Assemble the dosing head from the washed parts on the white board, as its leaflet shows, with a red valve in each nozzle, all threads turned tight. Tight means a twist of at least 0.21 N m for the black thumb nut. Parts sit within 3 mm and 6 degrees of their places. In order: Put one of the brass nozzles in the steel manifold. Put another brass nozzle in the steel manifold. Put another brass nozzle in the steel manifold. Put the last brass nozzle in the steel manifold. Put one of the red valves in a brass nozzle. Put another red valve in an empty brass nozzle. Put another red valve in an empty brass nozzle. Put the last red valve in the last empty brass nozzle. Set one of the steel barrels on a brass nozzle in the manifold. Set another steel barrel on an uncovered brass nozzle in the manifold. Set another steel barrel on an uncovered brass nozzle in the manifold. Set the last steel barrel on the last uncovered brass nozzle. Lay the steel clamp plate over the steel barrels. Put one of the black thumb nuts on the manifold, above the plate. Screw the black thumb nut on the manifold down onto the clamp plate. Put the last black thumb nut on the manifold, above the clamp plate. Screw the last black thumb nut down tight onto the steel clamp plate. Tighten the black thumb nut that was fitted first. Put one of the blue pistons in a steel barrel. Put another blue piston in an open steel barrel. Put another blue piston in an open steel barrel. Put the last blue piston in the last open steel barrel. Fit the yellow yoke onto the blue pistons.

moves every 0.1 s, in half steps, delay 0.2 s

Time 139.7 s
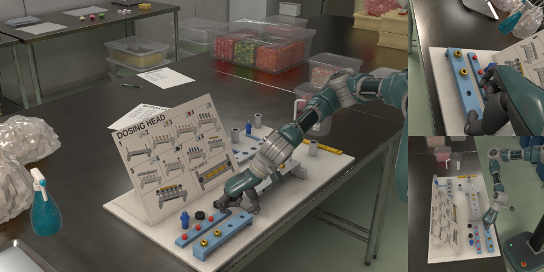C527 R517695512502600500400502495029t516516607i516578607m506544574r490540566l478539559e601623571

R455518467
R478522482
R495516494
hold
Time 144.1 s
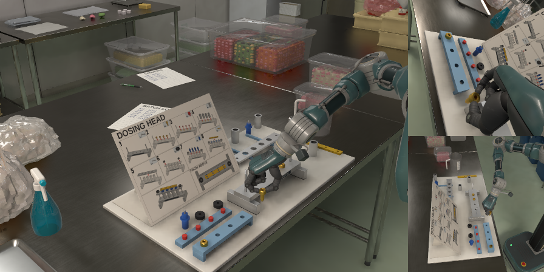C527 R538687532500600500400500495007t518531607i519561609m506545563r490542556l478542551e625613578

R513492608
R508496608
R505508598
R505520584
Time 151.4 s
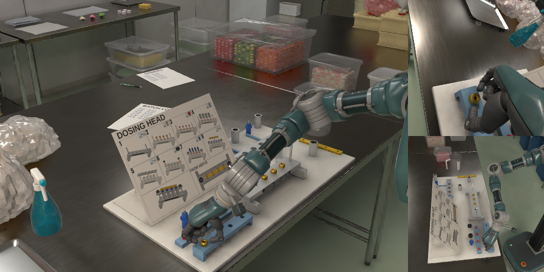C527 R495704493501600500400501495018t517523607i517568608m506544574r490540566l479539560e576632551

Rt501504500i501495500
Rt500504500i500495500
Rt500504500i500495500
Rt500500499i500499499
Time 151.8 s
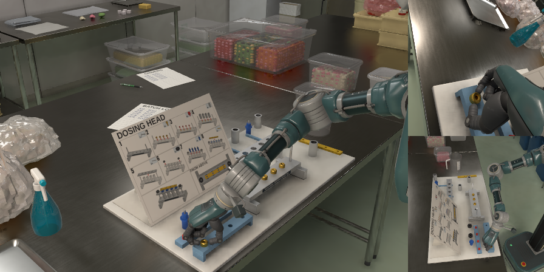C527 R495705494501600500400501495011t518527607i518562608m506544574r490540566l479539560e576632551

Rt500502498i501497498m500500499r500500499l500500499
Rt500505497i501494496m500500497r500500497l500500497
Rt500507497i501493496l501500497
R501496496m500500497r500500497
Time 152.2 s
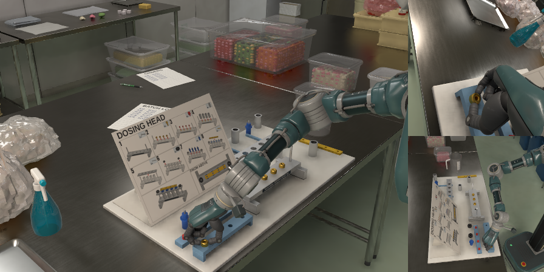C527 R495705494501600500400501495008t517528606i518560608m506544574r490540565l479539559e576632551

R501482496t501506498i502490496m500500497r500500497l501501497e495484504
R499464497m500500497
R501450498m500500497r500500497l500500498
R503444499t500506497m500500497r500500497l500500498
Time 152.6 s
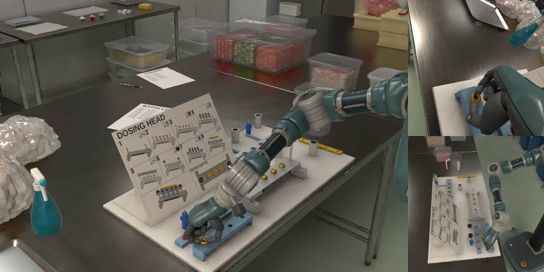C527 R495703493501600500400501495007t518530607i518561608m506544570r490540561l479539556e576631551

R512444508
R522446520m500500497r500501498l500501498
R545452541e540466547
R564456559e562458562
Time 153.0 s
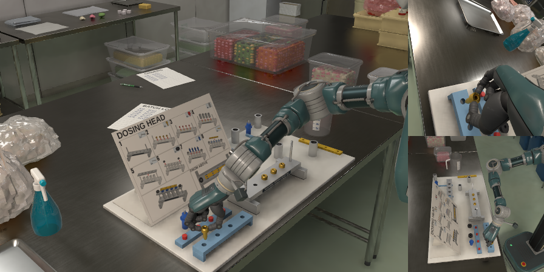C527 R496692495501600500400501495007t518530607i518561609m507544566r491540558l479540553e576626554

R578460571m500501498r499501499l500501499e581462566
R578462573e590468560
R575464578e598466555
R568464581r500501499l500501499e600460549
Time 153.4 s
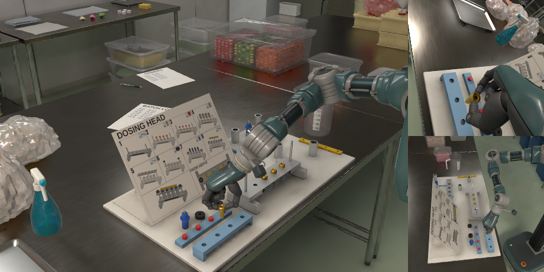C527 R509684507500600500400500496007t518530607i518561609m507544564r490541557l479541552e588618566

R562464586e603458542
R557464590e604460533
R549466595e602464524
R542466597e593464516
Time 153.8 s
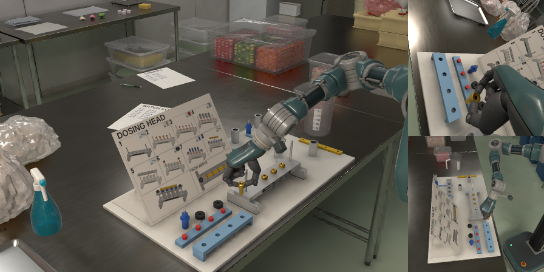C527 R522676525500600500400500496007t518530607i518561609m507545563r490542556l478542551e608611576

R537474601e588468510
R534488602
R531522589
R523554572
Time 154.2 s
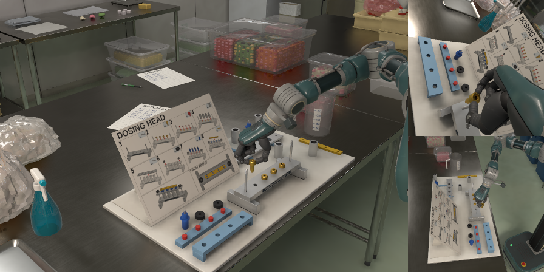C527 R531671546500600500400500495007t518530607i518561609m507545563r490542556l478542551e627604579

R514580546
R508588527
R504574508
R504550501500500500500
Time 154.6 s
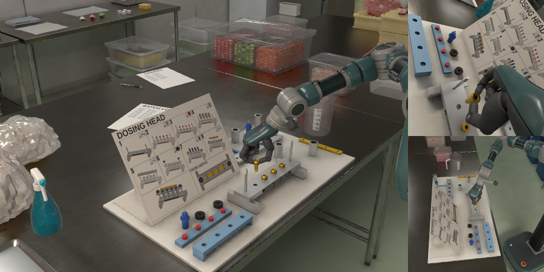C527 R535682559501600500400501495007t518530607i518561609m507545563r490542556l478542551e635605579

R501524496
hold
hold
hold
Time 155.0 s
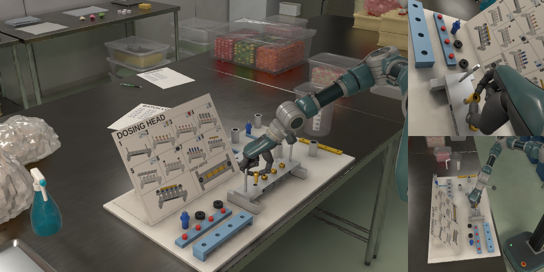C527 R536692560501600500400501495007t518530607i518561609m507545563r490542556l478542551e633609579

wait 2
R501502498
R500506500
R498508499
R498508499
R499510497502500501500t499505497i502490494r500501500
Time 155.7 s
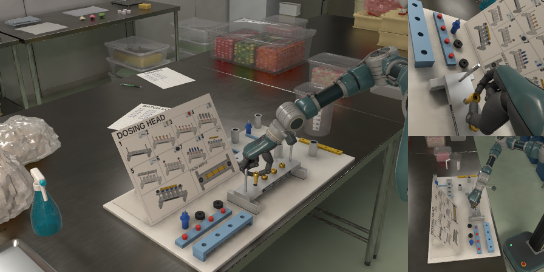C527 R535692560501600500400501495007t518530607i518561609m507545563r490542556l478542551e632609579

R502510497
R502510497
R502510497
R501510496501500503500
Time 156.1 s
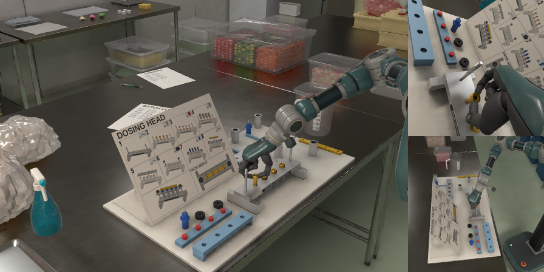C527 R535695561501600501400501495007t518530607i519561609m507545563r490543556l478542551e632610579

R501508496
R501508498
R501510498
R501510496
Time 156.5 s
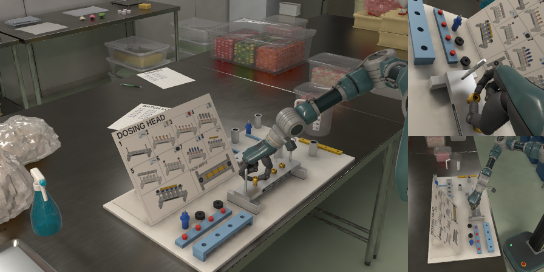C527 R535697561499600501400499495007t518530607i519561609m507545563r490543556l478542551e631611579

R501508496e490498500
R501508498
R501508498
R502506497
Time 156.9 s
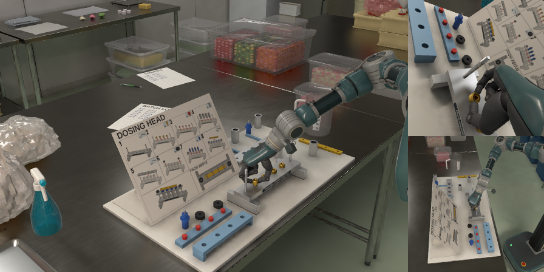C527 R535699560500600501400500495007t518530607i519561609m507545563r490543556l478542551e630612579

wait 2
R501500496t500504498i501492496
Rt500501500i500497499
Rt500499500i500501500
Rt500498500
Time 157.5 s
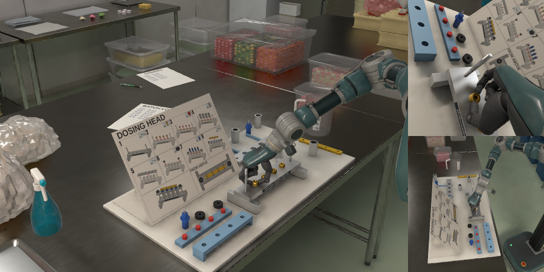C527 R535700561499600501400499495007t518530607i519561609m507545563r490543556l478542551e630612578

Rt500498500i500502500
R501496498t500497500i500502499
R502480497t499494501i499507499m500500502r500499501l500499501
R502460497t499490500i498511499m500499506r500500503l500500503
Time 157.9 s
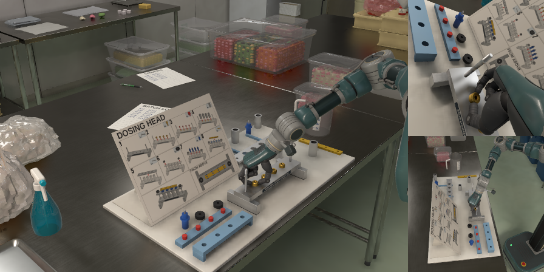C527 R535700561499600501400499495011t518528607i519563609m507545563r490543556l478542551e630612578

R497434493502502501500t499492500i498510499r500499504l500499504
R491418489500504500500t499496499m500500506r500497505l501497504
R474414475500506500500i499502500m500500506r500498506l501498505
R458422459501508498500
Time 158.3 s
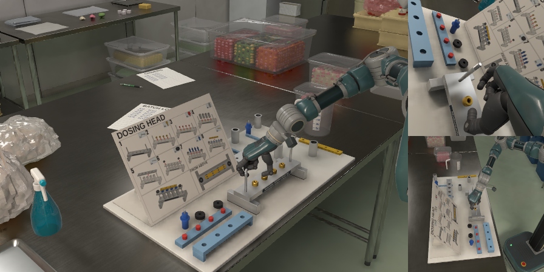C527 R535691560499600501400499496025t517519608i517574608m507544568r490542560l478541554e632609579

R439446441501508498500r500501503
R427474430498510499500r500500502l500500502e414508494
R424510428498510499500e406518488
R429534434500510500500e403530479
